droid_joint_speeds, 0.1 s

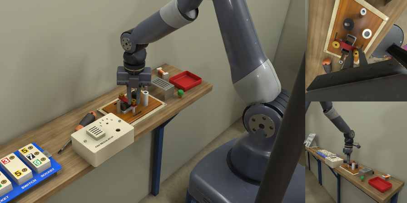R joints -12 40 90 0 50 -129, 500 94 68, 0 1 -100, -63 -78 0, 17. Torso joints 525. Base. Camera -242 671 720, 61 -55 -57, -64 -76 4

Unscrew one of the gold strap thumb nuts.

[0.01, 0.00, 0.00, 0.03, 0.00, -1.19, 0.75, 0.000, 0.000, 0.000, 0.00]
